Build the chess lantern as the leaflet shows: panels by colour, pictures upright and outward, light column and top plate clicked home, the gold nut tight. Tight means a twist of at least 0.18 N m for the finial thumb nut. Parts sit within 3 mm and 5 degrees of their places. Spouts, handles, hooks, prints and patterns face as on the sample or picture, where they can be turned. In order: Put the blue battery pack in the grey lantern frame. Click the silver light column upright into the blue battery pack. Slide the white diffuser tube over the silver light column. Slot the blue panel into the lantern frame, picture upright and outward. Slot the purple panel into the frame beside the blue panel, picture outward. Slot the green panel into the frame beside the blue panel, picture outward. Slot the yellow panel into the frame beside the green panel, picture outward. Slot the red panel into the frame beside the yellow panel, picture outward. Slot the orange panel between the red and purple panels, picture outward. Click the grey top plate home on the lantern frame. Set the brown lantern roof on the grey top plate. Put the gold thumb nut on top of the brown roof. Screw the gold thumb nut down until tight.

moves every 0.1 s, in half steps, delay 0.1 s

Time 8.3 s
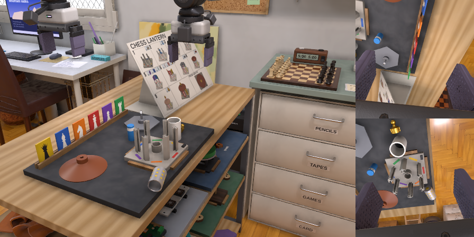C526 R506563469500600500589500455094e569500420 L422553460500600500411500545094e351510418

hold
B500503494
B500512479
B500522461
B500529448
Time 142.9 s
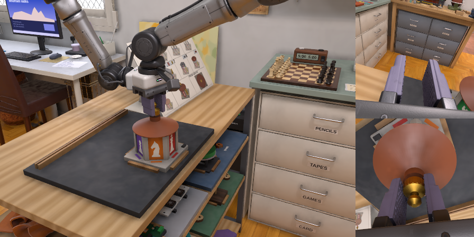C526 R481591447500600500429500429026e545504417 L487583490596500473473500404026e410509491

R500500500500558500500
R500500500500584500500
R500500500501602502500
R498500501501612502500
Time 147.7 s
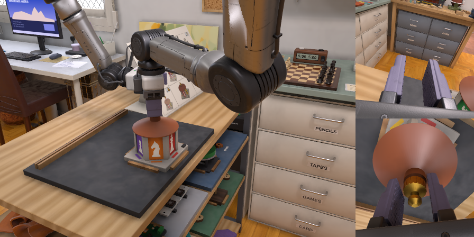C526 R480591447501600500524500403034e527544380 L487583490596500473473500404026e410509491

R498498501498392501500
R500500500500390500500e541468540
R500500500501390502500
R502500501498390501500
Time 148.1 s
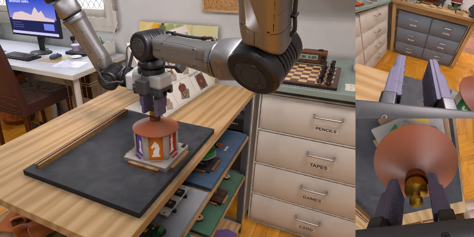C526 R480591447501600500586500449034e535538387 L487583490596500473473500404026e410509491

R498500501498392501500
R498500501500392500500e527462540
R500500500500392500500
R501498502500392500500
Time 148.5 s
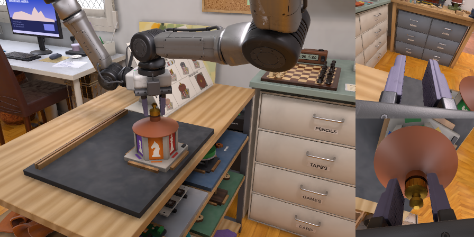C526 R480591447501600500597499525034e542531395 L487583490596500473473500404026e410509491

R498498501498390501500
R500500500498390501500
R502500499500392500500e510458535
R500500500500392500500
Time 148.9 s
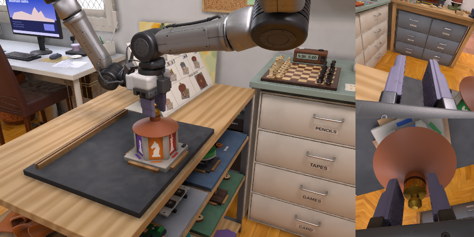C526 R481591447500600500550500586034e545523402 L487583491596500473473500404026e410509491

R500498500500390500500
R500500500498390501500
R500500500498390501500
R498500501500392500500
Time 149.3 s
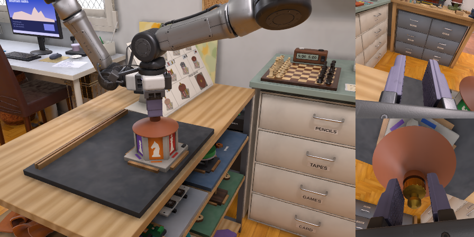C526 R481591447500600500474500597034e546515409 L487583490596500473473500404026e410509491

R500500500500390500500e496460530
R500500500500392500489
R501498502500406500500
R500498500500426500500
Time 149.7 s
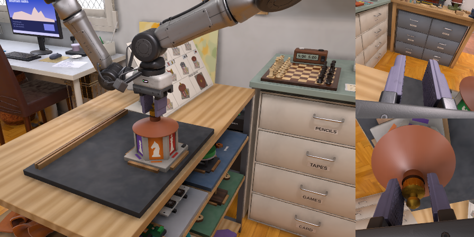C526 R480591447500600500414500551034e545507415 L487583491596500473473500404026e410509491

R499500498500456500500e501498502
R500500500
hold
hold
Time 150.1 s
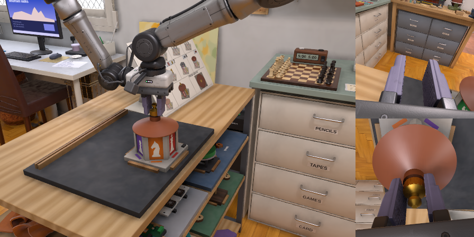C526 R481591447500600500404500526026e545506416 L487583490596500473473500404026e410509491

R498500501498500501495
hold
hold
hold
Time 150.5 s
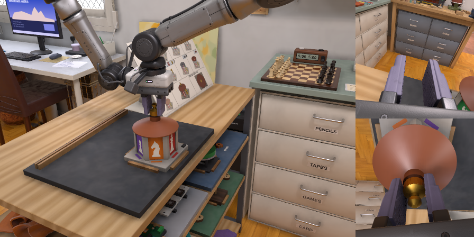C526 R481591447500600500404500526026e545506416 L487583490596500473473500404026e410509491

R498500501500528500500
R498500501500560500500
R498500501501586502500
R498500501501600502500
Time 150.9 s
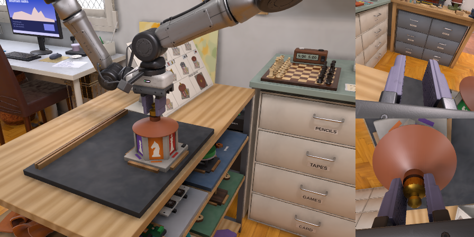C526 R481591447500600500414500551026e546507415 L487583490596500473473500404026e410509491

R498500501500608500500
R498500501500610500500
R498500501502610499500e500534473
R498500501502610499500
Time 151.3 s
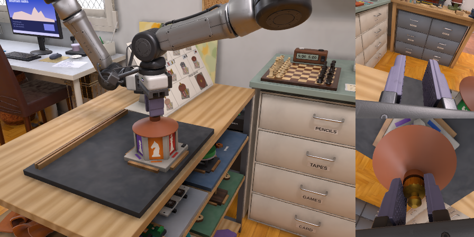C526 R481591447500600500473500596026e546515409 L487583490596500473473500404026e410509491

R498500501500610500500
R498500501501610502500
R498500501501610502500
R498500501500610500500e486534467
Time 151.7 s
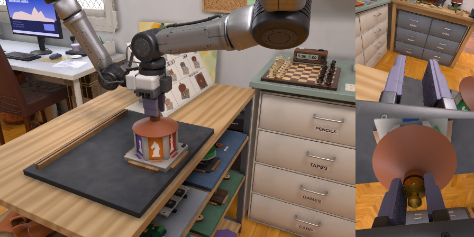C526 R481591447500600500549500587026e545523403 L487583490596500473473500404026e410509491

R498500501500610500500
R499500502500610500500
R498502501500610500500
R499500502502610499500e477536465
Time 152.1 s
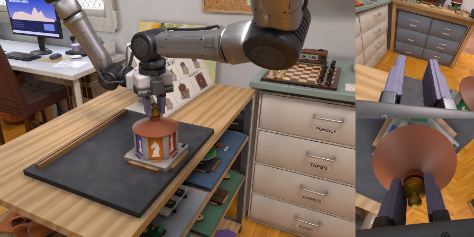C526 R481591447500600499598500518026e541532394 L487583490596500473473500404026e410509491

R499500502502610499500
R499500502502608499500
R498502501500610500500
R498502501500610500500e462528463
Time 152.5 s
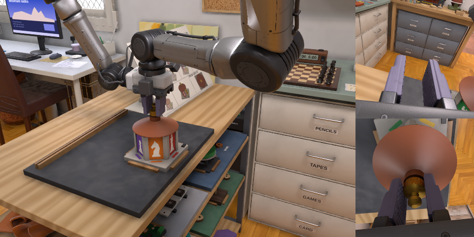C526 R481591447500600500582500443026e534539386 L487583490596500473473500404026e410509491

R498502501500610500500
R498500501500610500500
R498500501500610500500e452524466
R498500501500610500500
